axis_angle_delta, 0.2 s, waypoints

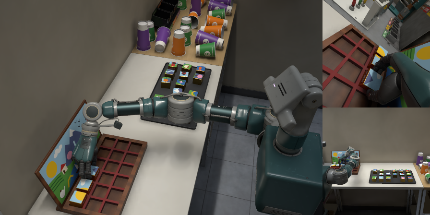R 690 22 53, 1 8 -100, -2 100 8, 44, tips 15 16 125, 24 76 125, 7 75 125, -10 42 56, -22 42 51. Base. Camera 248 700 1032, 19 -73 -66, -97 -25 0

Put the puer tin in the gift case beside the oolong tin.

position: 0.0 0.0 0.5; rotation: -0.51 -0.70 -0.50 0.9; gripper: 4.9; thumb: 0.0 -0.1 0.0; index: 0.0 0.3 0.0; middle: 0.0 0.2 0.0; ring: 0.0 0.0 0.0; little: 0.0 0.0 0.0
base: 0.0 0.1 0.0
